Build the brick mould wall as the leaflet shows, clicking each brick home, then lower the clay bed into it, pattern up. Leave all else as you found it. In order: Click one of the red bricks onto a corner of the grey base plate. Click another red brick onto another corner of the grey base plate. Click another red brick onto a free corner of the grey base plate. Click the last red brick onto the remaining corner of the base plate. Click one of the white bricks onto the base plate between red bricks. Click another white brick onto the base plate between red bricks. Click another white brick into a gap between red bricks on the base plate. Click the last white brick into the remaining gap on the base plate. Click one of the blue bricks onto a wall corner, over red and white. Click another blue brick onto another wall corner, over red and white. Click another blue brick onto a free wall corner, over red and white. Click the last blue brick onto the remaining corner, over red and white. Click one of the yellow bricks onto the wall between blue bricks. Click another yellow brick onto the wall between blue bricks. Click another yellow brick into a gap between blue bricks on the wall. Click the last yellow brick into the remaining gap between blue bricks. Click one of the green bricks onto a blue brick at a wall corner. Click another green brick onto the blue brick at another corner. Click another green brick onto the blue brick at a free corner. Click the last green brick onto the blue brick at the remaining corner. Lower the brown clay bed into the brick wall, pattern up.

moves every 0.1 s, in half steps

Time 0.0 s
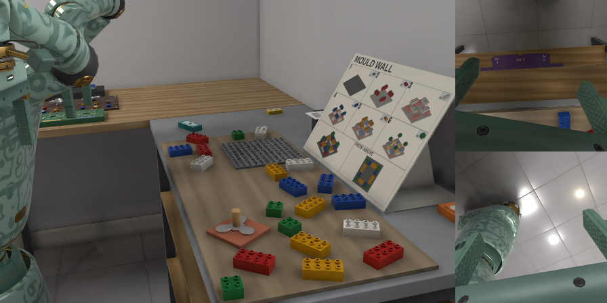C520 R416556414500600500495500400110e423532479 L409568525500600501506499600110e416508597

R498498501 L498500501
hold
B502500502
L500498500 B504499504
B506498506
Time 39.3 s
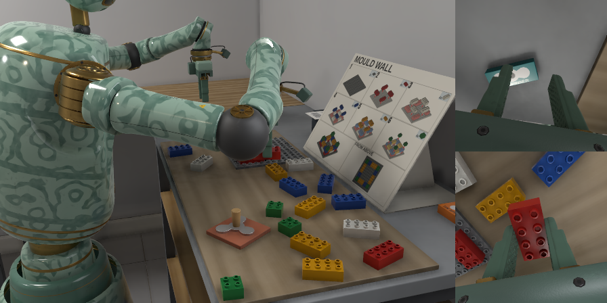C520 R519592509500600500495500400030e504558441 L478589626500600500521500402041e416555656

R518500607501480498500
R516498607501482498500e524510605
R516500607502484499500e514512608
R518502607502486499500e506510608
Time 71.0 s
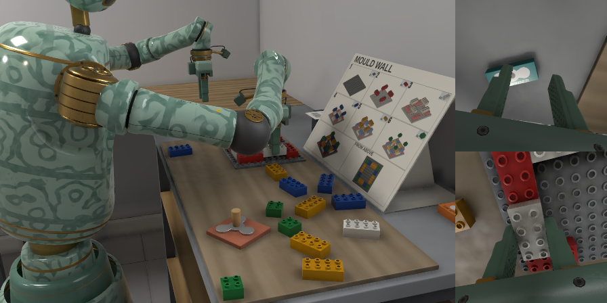C520 R525604542501600501477499597030e506569473 L478589626500600500521500402041e416555656

R499510498500500500500
R500504500
hold
R499500502
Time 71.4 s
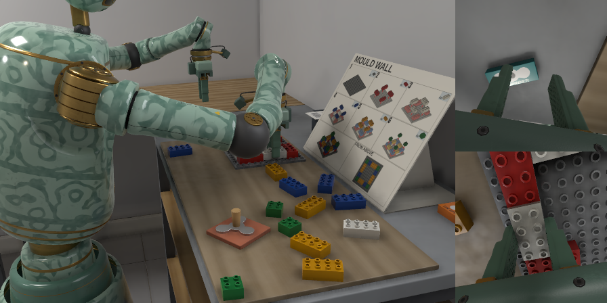C520 R526605542500600501477499597030e506570473 L478589626500600500521500402041e416555656

R498500501
R499502498
R499506498
R499512498
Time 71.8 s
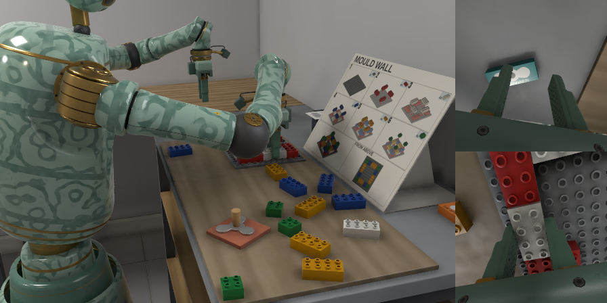C520 R525606542501600501477499597030e506571473 L478589626500600500521500402041e416555656

R499520498
R499528498
R499528498
R499522498
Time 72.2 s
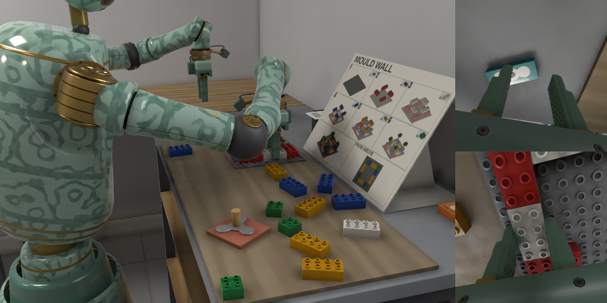C520 R526606542501600501477499597030e506572473 L478588626500600500521500402041e416555656

R499512498
R499504498
R499502498
hold
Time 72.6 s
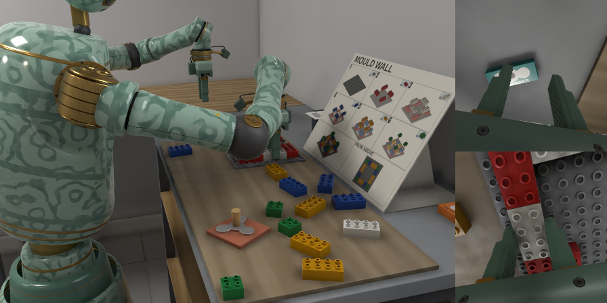C520 R526606542501600501477499597030e506571473 L478589626500600500521500402041e416555656

hold
hold
R499502498498500501511
hold
hold
